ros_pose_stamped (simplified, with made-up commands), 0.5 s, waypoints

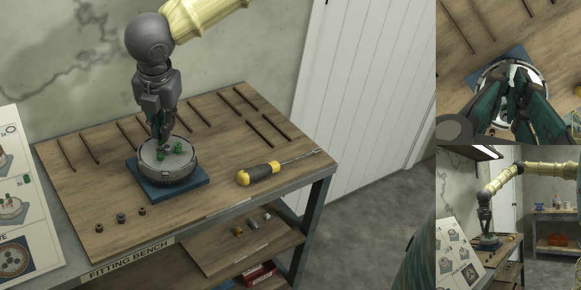R 751 -37 125, 11 -18 -98, -83 -56 1, 9. Base. Camera 105 406 747, 56 -52 -65, -64 -77 6
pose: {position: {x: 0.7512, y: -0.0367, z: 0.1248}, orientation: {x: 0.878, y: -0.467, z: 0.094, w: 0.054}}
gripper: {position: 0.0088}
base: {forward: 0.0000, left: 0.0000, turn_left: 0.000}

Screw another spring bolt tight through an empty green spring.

pose: {position: {x: 0.7393, y: -0.0376, z: 0.1224}, orientation: {x: 0.468, y: -0.876, z: 0.052, w: 0.103}}
gripper: {position: 0.0000}
base: {forward: -0.0005, left: 0.0000, turn_left: 0.000}
